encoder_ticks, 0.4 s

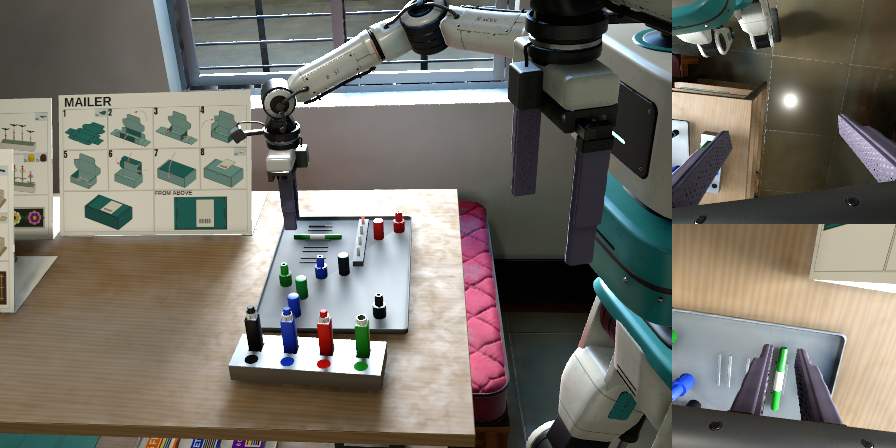R joints 92 52 -121 56 -72 67 14, 531 -499 832, 0 0 -100, -25 -97 0, 27. L joints 152 48 -112 114 -43 99 -118, 310 207 1200, 0 0 -100, 0 100 0, 128. Torso joints 380. Base. Camera 599 831 1591, -10 -86 -51, -99 16 -7
3096,2643,672,2683,1233,2811,2208,27,3782,2597,775,3347,1556,3176,703,128,380,0,0,2048

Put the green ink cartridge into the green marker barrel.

3048,2625,679,2651,1244,2779,2199,27,3782,2597,775,3347,1556,3176,704,128,380,0,0,2048
